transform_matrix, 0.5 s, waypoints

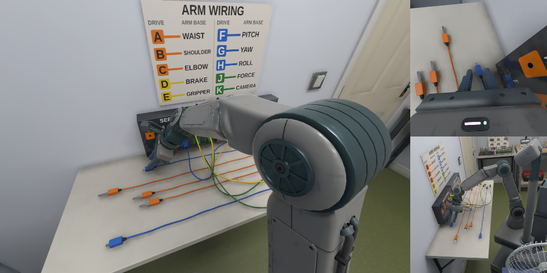R 411 399 47, 0 61 -79, 96 22 17, 29. Base. Head 6 36. Camera 11 159 464, 81 9 -58, 11 -99 0
matrix: -0.282 0.960 -0.001 0.411 0.757 0.223 0.614 0.399 0.589 0.172 -0.789 0.047; gripper: 0.029
base: 0.000 0.000 0.000
head: 0.107 0.622

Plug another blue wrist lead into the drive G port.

matrix: -0.263 0.965 0.003 0.415 0.763 0.206 0.613 0.409 0.591 0.163 -0.790 0.021
